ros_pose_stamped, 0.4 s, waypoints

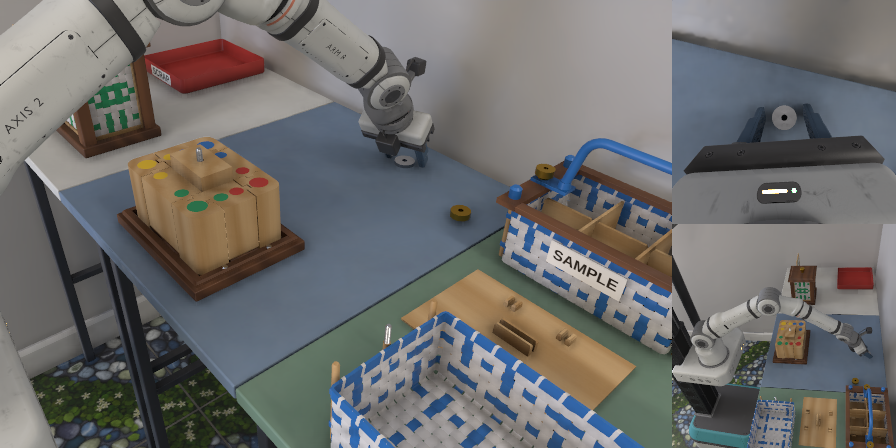R 839 133 16, 53 23 -82, 40 -92 0, 54. Base. Camera 164 -538 517, 50 65 -57, 80 -60 2
pose: {position: {x: 0.8385, y: 0.1328, z: 0.0162}, orientation: {x: -0.933, y: -0.194, z: -0.296, w: 0.062}}
gripper: {position: 0.0539}
base: {forward: 0.0000, left: 0.0000, turn_left: 0.000}

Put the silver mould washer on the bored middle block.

pose: {position: {x: 0.8386, y: 0.1330, z: 0.0158}, orientation: {x: -0.933, y: -0.195, z: -0.296, w: 0.062}}
gripper: {position: 0.0269}
